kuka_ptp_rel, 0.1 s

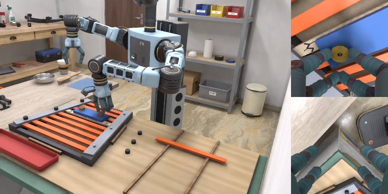R joints 112 64 -93 118 -74 100 75, 400 -241 198, 0 0 -100, -94 34 0, 60, tips 19 -38 131, 19 38 131, -19 37 131, -19 -38 131. L joints 76 52 -75 109 -93 99 -35, 432 203 74, -10 1 -100, -2 -100 -1, 19, tips 20 18 130, 19 -17 131, -19 -4 126, -19 4 126. Torso joints 658. Base. Camera 903 1178 587, -54 -75 -38, -82 57 4

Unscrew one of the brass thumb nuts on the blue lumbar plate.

L: PTP_REL {A1 -0.46, A2 0.18, A3 0.53, A4 0.15, A5 0.07, A6 -1.07, A7 11.68}
L: GRIP(4.6)
